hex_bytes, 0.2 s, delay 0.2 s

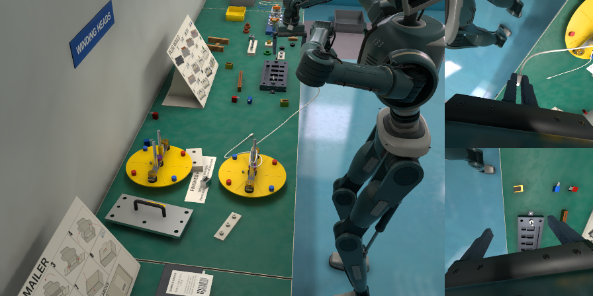R 283 895 1879, 0 100 -1, -100 0 -9, 110. L 333 826 1477, 6 99 14, -98 9 -18, 10. Base. Camera 1135, 0 60 80, 100 0 0

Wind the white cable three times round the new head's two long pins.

800800800800800800000A4E88376D8A18BD804FFF800800800
